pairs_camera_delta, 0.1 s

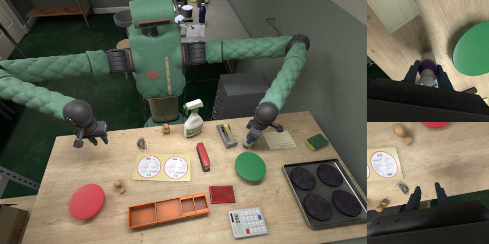R -365 88 796, 0 58 82, -99 11 -8, 36. L 341 81 910, 0 57 82, -57 68 -47, 42. Base. Camera 1771, 0 -58 -82

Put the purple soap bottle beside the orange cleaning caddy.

R: position x=+0 y=+0 z=+0 | L: position x=+0 y=-11 z=-16 grip=-10 | base forward=+0 left=+0 turn_left=+0.0
